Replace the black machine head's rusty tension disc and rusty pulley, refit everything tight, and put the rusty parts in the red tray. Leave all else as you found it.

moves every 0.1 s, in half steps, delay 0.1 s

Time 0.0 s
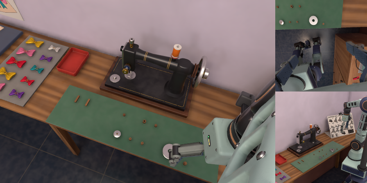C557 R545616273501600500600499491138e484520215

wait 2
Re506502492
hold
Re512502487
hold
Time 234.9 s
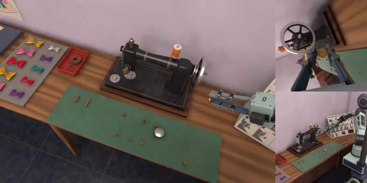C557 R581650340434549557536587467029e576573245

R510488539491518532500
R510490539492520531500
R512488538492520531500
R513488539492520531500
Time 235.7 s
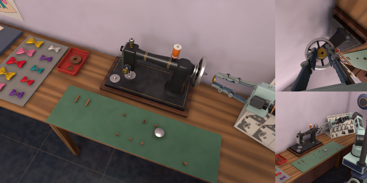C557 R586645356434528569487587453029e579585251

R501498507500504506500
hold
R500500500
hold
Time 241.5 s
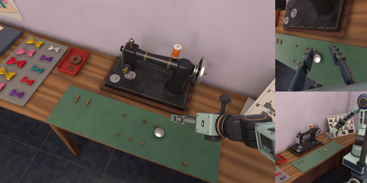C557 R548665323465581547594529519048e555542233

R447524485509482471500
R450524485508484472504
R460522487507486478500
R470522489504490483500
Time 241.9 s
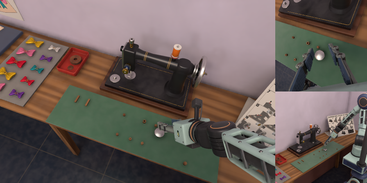C557 R536670320477584549594507532052e554541233

R482518495502494490500
R489514499502496496500
R496508498
hold
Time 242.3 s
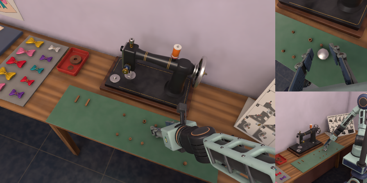C557 R533673319481585550593500536052e556542234

R500500500500500500503
hold
R501500502500500500496
hold
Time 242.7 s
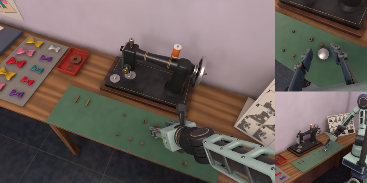C557 R533674319481585550593500536055e556542234

hold
hold
R500504500
R500510500
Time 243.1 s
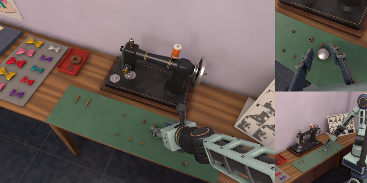C557 R533674319481585550593500536049e556543235

R500514500
R500518500
R499524498
R500526500
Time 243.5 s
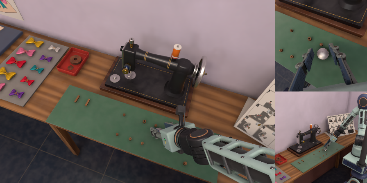C557 R533677319481585550593500536049e559546236

R500520500
R500516500
R500512500
R500506500
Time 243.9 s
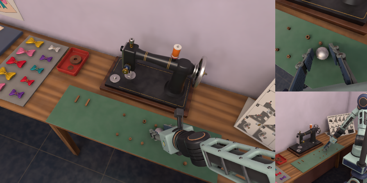C557 R533682319481585550593500536049e562550238

R500502500
hold
R500500500499500498460
R500500500499500498460
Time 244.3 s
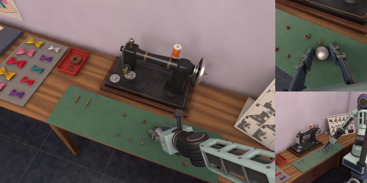C557 R533682319481585550593500536049e562550238

R500500500498500501460
R500500500498500501460
R500500500500500500500
hold
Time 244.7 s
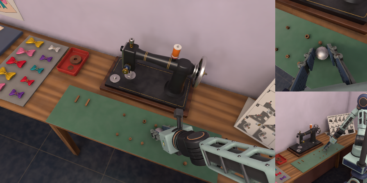C557 R533682319481585549593500536039e562549239

hold
hold
R502490499
R503476500500500503500
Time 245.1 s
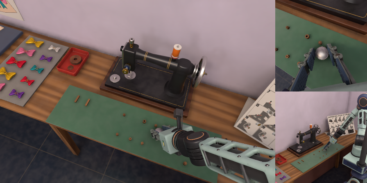C557 R533682319481585549593500536039e561549238

R511464504500502506500
R521458506499506511500
R535456509499508520500
R546456513500510527500
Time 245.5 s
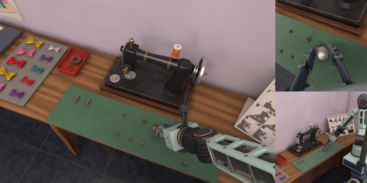C557 R536674320477584549594506533039e558544233

R556464515499510530500
R561468518499512533500
R561470518498512534500
R564470519498514534500
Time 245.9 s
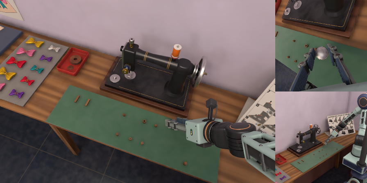C557 R548666323462578550592529525039e563548229

R563472517498514534500
R565472517499514535500
R565470517499514535500
R561470518498514534500
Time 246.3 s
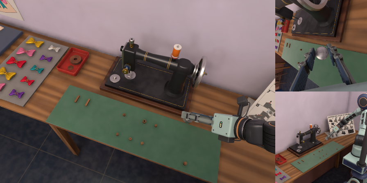C557 R563659326448566554583553516039e570557229

R558472518498514534500
R558472521498514534500
R549476526498514534500
R538478531498514534500
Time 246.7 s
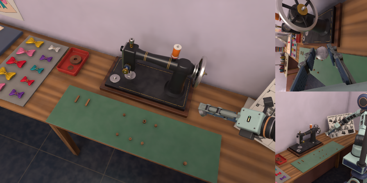C557 R576653330438553558568573506039e577568232

R527482534499514533500
R521484540499514535500
R516488542499514535500
R514488543498514534500
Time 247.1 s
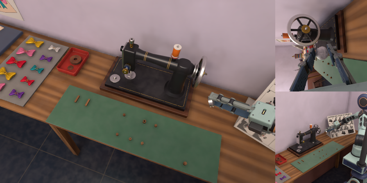C557 R582649338432537564547588499039e581580236

R513486545498514534500
R511488543498514534500
R511488543499514533500
R513488542499514533500
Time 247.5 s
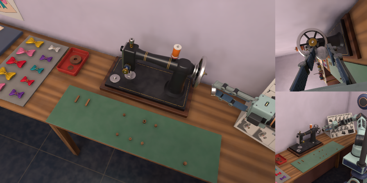C557 R584647348432520570522597494039e583590241

R512488538499512530500
R509490532498510525500
R508492522499508517500
R506496513499506511500
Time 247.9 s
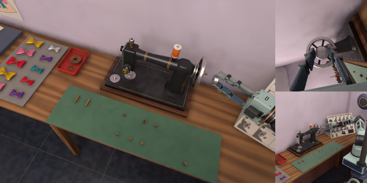C557 R587645356435507575501600491039e584597244

hold
R498500501
hold
R500498500
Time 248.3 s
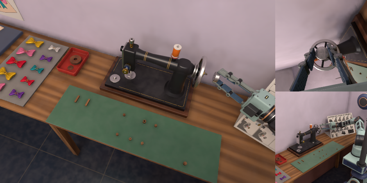C557 R587644357436505577497600491039e584597244

hold
hold
R494500502
R488500505
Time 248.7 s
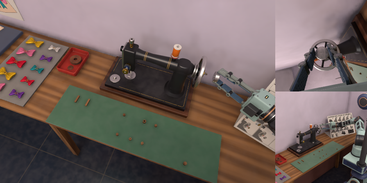C557 R587644357436505577497600491039e584597244

R484500506
R481498506
R478498506
R480500507499502498500
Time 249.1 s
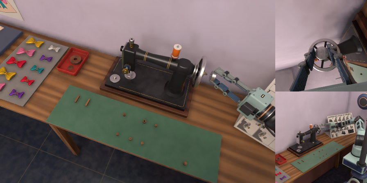C557 R583644358436505577497600492039e584595243

R481500506
R484500503500500500500
R484500503
R487500506
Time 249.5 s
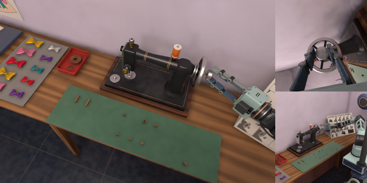C557 R580644360437505577498600491039e583594243

hold
R494500502497500500500
R494500502486500505500
R493500504471498509500
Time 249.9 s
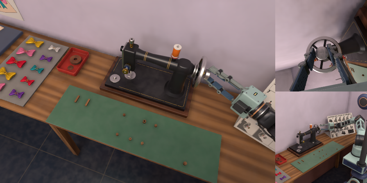C557 R579644360437507577497599489039e583592243

R493500504465498512500
R493500504462500512500
R493500504462500512500
R493500504465498512500
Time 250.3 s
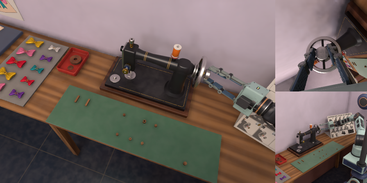C557 R579644360436521574488593464039e579583248

R493500504480498507500
hold
R493500504497500500500
hold
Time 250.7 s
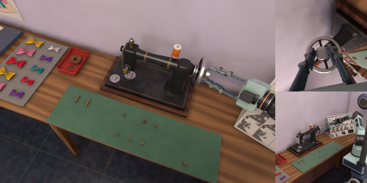C557 R579644360434527571485587453039e578582250

hold
R498500501500500500500
hold
hold
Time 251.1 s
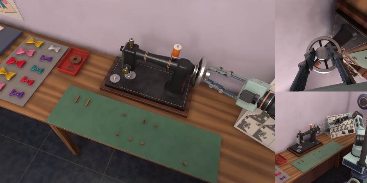C557 R579644360435527571484586452039e578582250

R498500501
R500500500
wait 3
R500500500500500500514
R500500500500500500505
hold
R491492489
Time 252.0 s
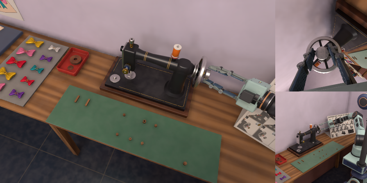C557 R579644360435527571484586452044e578582250

R479482473501498502500
R479486470
R489502481
R504522510
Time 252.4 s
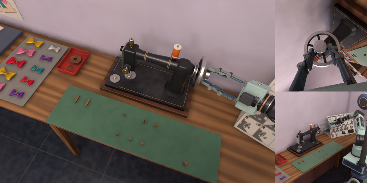C557 R576642355434526571484587453044e578577245

R514538543
R516530552
R512502538
R499472498
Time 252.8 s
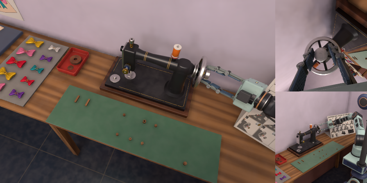C557 R578646363433526570484587453044e578585253

R486460459
R484468451
R488496465
R501526502
